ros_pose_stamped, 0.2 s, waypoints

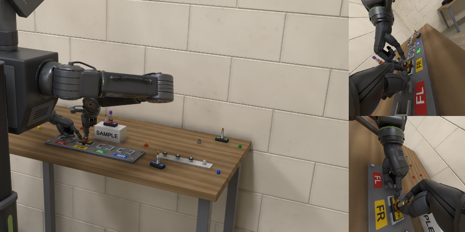R 403 -59 917, 0 0 -100, 74 67 0, 2, tips 12 29 105, 14 50 106, 5 38 59, -8 34 52, -18 34 47. L 390 16 877, 9 -20 -97, -41 88 -22, 0, tips 27 -65 79, 24 -92 102, 5 -34 54, -9 -32 49, -19 -31 46. Base. Camera -1048 -973 1567, 89 33 -31, 37 -93 5
right_pose: {position: {x: 0.4027, y: -0.0590, z: 0.9174}, orientation: {x: 0.405, y: 0.914, z: -0.002, w: 0.002}}
right_gripper: {position: 0.0024}
right_thumb: {thumb_x: 0.0122, thumb_y: 0.0290, thumb_z: 0.1050}
right_index: {index_x: 0.0144, index_y: 0.0503, index_z: 0.1055}
right_middle: {middle_x: 0.0053, middle_y: 0.0377, middle_z: 0.0586}
right_ring: {ring_x: -0.0084, ring_y: 0.0345, ring_z: 0.0520}
right_little: {little_x: -0.0177, little_y: 0.0337, little_z: 0.0474}
left_pose: {position: {x: 0.3899, y: 0.0158, z: 0.8769}, orientation: {x: -0.216, y: 0.970, z: -0.110, w: 0.023}}
left_gripper: {position: 0.0000}
left_thumb: {thumb_x: 0.0273, thumb_y: -0.0652, thumb_z: 0.0795}
left_index: {index_x: 0.0241, index_y: -0.0922, index_z: 0.1021}
left_middle: {middle_x: 0.0047, middle_y: -0.0339, middle_z: 0.0540}
left_ring: {ring_x: -0.0086, ring_y: -0.0316, ring_z: 0.0492}
left_little: {little_x: -0.0187, little_y: -0.0312, little_z: 0.0455}
base: {forward: 0.0000, left: 0.0000, turn_left: 0.000}

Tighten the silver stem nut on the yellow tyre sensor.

right_pose: {position: {x: 0.4032, y: -0.0591, z: 0.9183}, orientation: {x: 0.405, y: 0.914, z: -0.002, w: 0.002}}
right_gripper: {position: 0.0082}
right_thumb: {thumb_x: 0.0071, thumb_y: 0.0252, thumb_z: 0.1051}
right_index: {index_x: 0.0182, index_y: 0.0538, index_z: 0.1056}
right_middle: {middle_x: 0.0053, middle_y: 0.0376, middle_z: 0.0578}
right_ring: {ring_x: -0.0085, ring_y: 0.0345, ring_z: 0.0514}
right_little: {little_x: -0.0176, little_y: 0.0337, little_z: 0.0471}
left_pose: {position: {x: 0.3906, y: 0.0178, z: 0.8747}, orientation: {x: -0.213, y: 0.972, z: -0.099, w: 0.023}}
left_thumb: {thumb_x: 0.0281, thumb_y: -0.0661, thumb_z: 0.0793}
left_index: {index_x: 0.0233, index_y: -0.0848, index_z: 0.1040}
left_middle: {middle_x: 0.0047, middle_y: -0.0333, middle_z: 0.0540}
left_ring: {ring_x: -0.0087, ring_y: -0.0316, ring_z: 0.0492}
left_little: {little_x: -0.0185, little_y: -0.0313, little_z: 0.0454}
base: {forward: -0.0004, left: 0.0002, turn_left: 0.000}
